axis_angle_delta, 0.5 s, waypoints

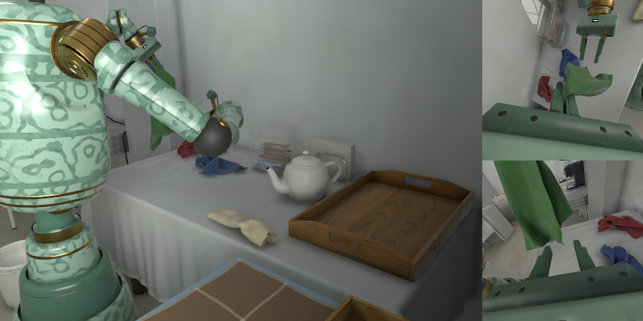R 462 -31 197, -4 95 -30, 100 3 -6, 43. L 452 66 374, 50 -26 -83, -86 -6 -50, 2. Base. Camera -338 -1048 495, 68 66 -31, 68 -73 -5

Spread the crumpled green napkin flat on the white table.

right position: -0.4 3.8 -0.7; rotation: 0.06 0.84 0.54 2.2
left position: 0.0 0.0 0.0; rotation: -0.33 -0.77 -0.55 0.1; gripper: 0.0
base: 0.0 0.0 0.0
